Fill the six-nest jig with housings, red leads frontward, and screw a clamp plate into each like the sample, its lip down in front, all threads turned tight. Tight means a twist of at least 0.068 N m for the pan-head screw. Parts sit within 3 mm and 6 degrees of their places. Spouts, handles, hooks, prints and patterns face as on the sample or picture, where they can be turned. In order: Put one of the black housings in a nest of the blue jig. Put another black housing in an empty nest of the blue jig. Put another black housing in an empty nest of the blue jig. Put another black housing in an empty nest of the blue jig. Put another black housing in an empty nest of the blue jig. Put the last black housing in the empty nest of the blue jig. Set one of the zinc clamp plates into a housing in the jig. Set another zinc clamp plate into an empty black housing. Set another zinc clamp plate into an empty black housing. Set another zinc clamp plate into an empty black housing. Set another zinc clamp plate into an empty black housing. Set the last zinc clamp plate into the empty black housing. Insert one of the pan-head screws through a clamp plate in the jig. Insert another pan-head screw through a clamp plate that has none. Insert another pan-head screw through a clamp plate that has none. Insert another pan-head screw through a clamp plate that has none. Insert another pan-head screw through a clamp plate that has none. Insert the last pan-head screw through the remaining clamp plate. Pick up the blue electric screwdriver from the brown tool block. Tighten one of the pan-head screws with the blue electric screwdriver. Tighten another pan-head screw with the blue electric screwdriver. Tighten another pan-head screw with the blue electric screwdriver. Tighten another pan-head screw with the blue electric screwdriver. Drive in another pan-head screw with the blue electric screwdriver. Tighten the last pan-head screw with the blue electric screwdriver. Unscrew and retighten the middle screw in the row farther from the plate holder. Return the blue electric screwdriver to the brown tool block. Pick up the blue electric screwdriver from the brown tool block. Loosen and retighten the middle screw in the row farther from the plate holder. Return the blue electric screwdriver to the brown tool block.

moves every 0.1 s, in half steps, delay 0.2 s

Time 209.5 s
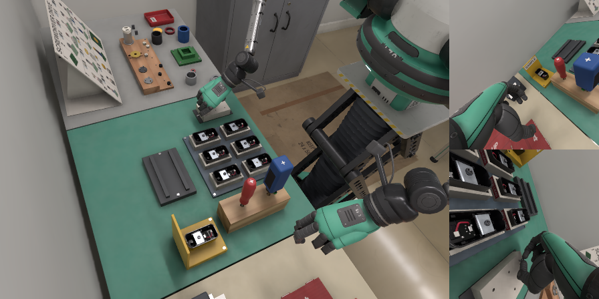C553 R505691433467591524440500420000t517536606i519554608m507544565r491541558l479540553e555596510 L563645308500600501598500519054t515488624i523419625m506419626r490460566l479460559e671576289

R530480466498500499500r500500502
R544490446
R558496431496500498500
R568494420496500498500e465536440
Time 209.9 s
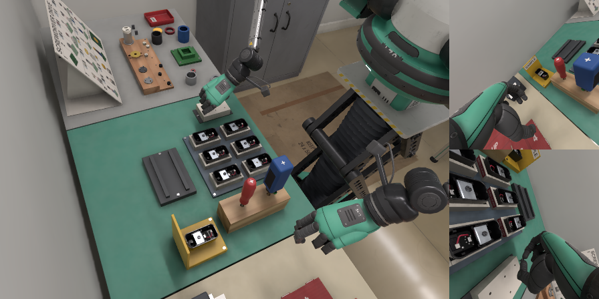C553 R508686429467592524440499420000t517536606i519554608m507544567r490542559l478541554e555595510 L564645308500600501598500519054t515488624i523419625m506419626r490460566l479460559e671576289

R573494415496500498500e463538431
R572492413496500498500e465542425
R571494414496500498500e472546420
R571494414495500497500e477544415
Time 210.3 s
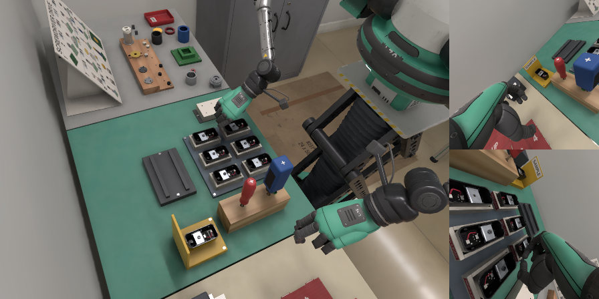C553 R522684412469593521439498420000t517536606i519554608m507544567r490541560l478541554e549602500 L564645308500600501598500519054t515488624i523419625m506419626r490460566l479460559e671576289

R570492416
R565494421496500498500
R554498435496500498500
R541504453
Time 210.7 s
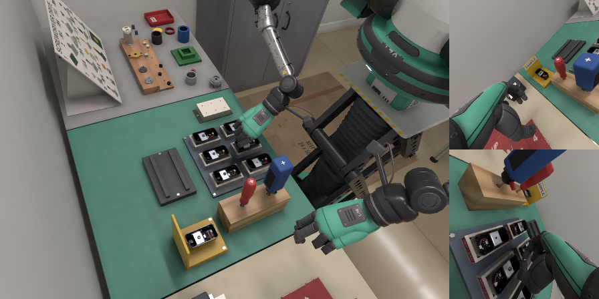C553 R536682394470594519439497421000t517536606i519554608m507544567r490541560l478541554e545611484 L564645308500600501598500519054t515488624i523419625m506419626r490460566l479460559e671576289

R524512474498500499500
R512518490e497504479
R504516500
hold
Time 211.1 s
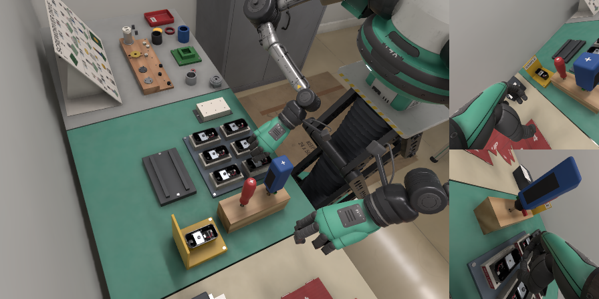C553 R545683383471594517439496421000t517536606i519554608m507544567r490541560l478541554e546618473 L564645308500600501598500519054t515488624i523419625m506419626r490460566l479460559e671576289

R501504503
hold
hold
hold
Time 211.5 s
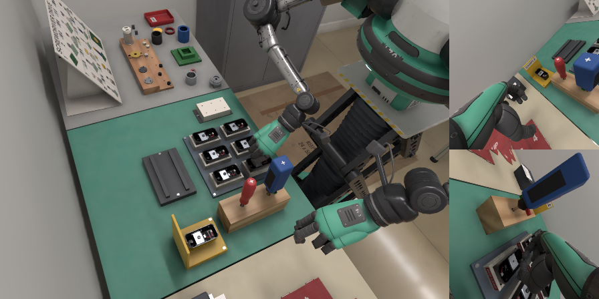C553 R545685382472594517439496421000t517536606i519554608m507544567r490541560l478541554e546618472 L564645308500600501598500519054t515488624i523419625m506419626r490460566l479460559e671576289

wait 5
R504504502
R504508502
R504512500
R504514500501500498500
R504514502
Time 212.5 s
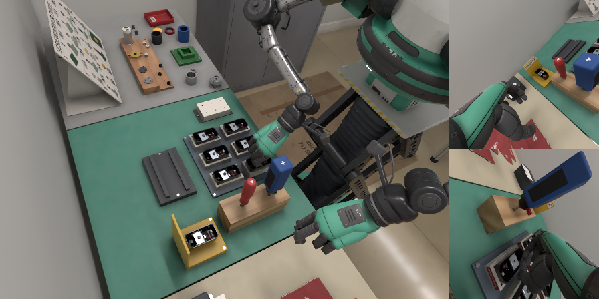C553 R545686382472594517439496421000t517536606i519554608m507544567r490541560l478541554e546618472 L564645308500600501598500519054t515488624i523419625m506419626r490460566l479460559e671576289

R501512503
R502512501
R504510502
R504508502
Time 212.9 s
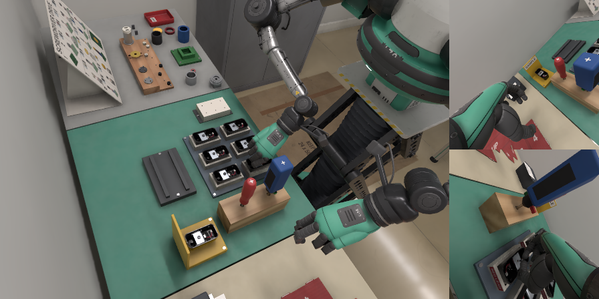C553 R545688382472595517439497421000t517536606i519554608m507544567r490541560l478541554e546619472 L564645308500600501598500519054t515488624i523419625m506419626r490460566l479460559e671576289

R502506501
R502506501
R502506501
R504508502
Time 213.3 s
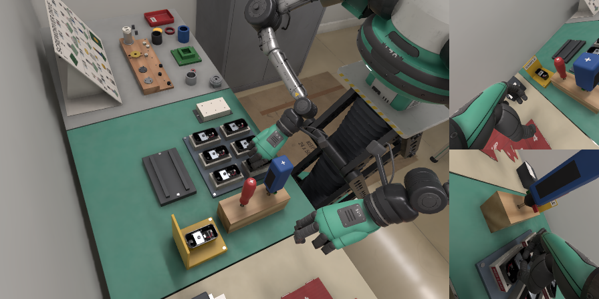C553 R545689382472595517439497421000t517536606i519554608m507544567r490541560l478541554e547620472 L564645308500600501598500519054t515488624i523419625m506419626r490460566l479460559e671576289

hold
R502500501 L504500502
hold
Rt501503499m500500501r500500501l501500501
hold
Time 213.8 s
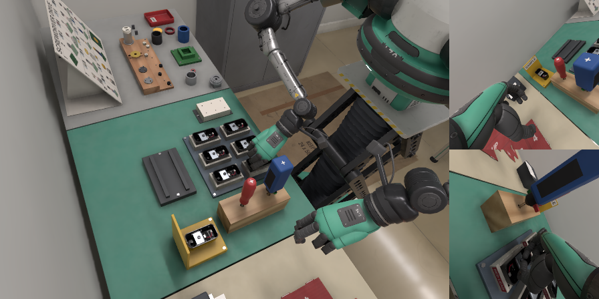C553 R545690382472595517439497421000t517536606i519554608m507544567r490541560l478541554e547620472 L564645308500600501598500519054t515488624i523419625m506419626r490460566l479460559e671576289

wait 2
R504502502t501502499
Rt500501500i500499500
Rt500499500i500501500
Rt500498500i500502500
Rt500497500i500503500
Rt500495500i499507500m500500502r500500502l500499501
Rt500497500m500500504l500500502
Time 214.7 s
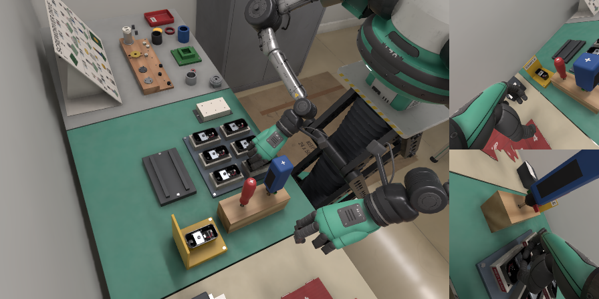C553 R545690382472595517439497421000t517535606i519556608m507544568r490541561l479540555e547620472 L564645308500600501598500519054t515488624i523419625m506419626r490460566l479460559e671576289

Rm499500505l500500502
R504498502r500500502l500500502
R504488502
R501476503m500500501r500500502l500500502
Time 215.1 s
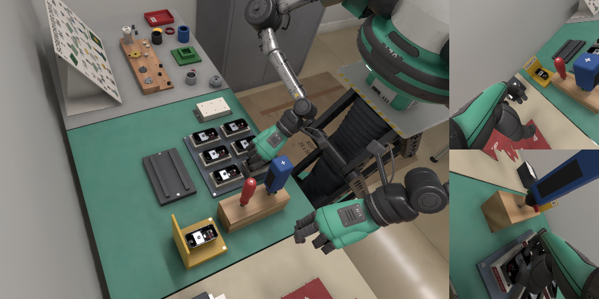C553 R545690382472595517439497421006t517531606i518562608m506544572r490541563l479540557e547620472 L564645308500600501598500519054t515488624i523419625m506419626r490460566l479460559e671576289

R501458503m500500501l500500501
R502448501r500499501
R504456502r500499501l500499501
R504472502
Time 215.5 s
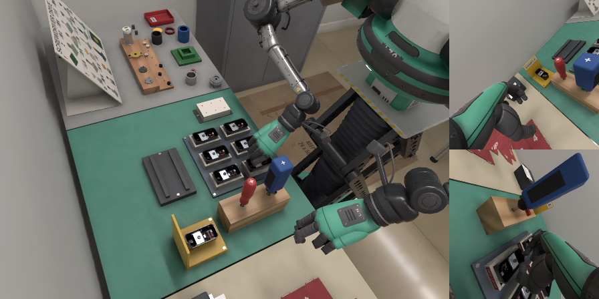C553 R545683382472595517439496421007t517531606i518562608m506544574r490541565l478540559e546619473 L564645308500600501598500519054t515488624i523419625m506419626r490460566l479460559e671576289

R502488501
R502496501r500500501l501500500
hold
hold
